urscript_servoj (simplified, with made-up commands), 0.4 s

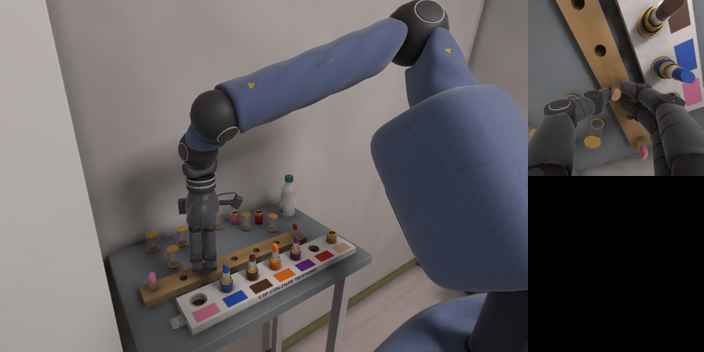R joints 141 7 -107 115 -58 41 39, 530 147 44, 0 0 -100, -96 29 0, 13, tips 0 -18 177, 15 16 179, -15 18 178. Torso joints 315. Base. Camera -24 258 469, 85 -39 -37, -41 -91 2
servoj([2.4582, 0.1291, -1.8761, 2.0043, -1.0064, 0.7172, 0.6720])
rq_move(233)
set_thumb([0.000, -0.018, 0.177])
set_index([0.015, 0.016, 0.179])
set_middle([-0.015, 0.018, 0.178])
set_torso([0.315])
set_base([0.000, 0.000, 0.0000])

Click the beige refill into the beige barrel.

servoj([2.4573, 0.1293, -1.8754, 2.0039, -1.0075, 0.7172, 0.6712])
rq_move(241)
set_thumb([0.000, -0.017, 0.176])
set_index([0.015, 0.015, 0.178])
set_middle([-0.015, 0.011, 0.178])
set_base([0.000, 0.000, -0.0001])
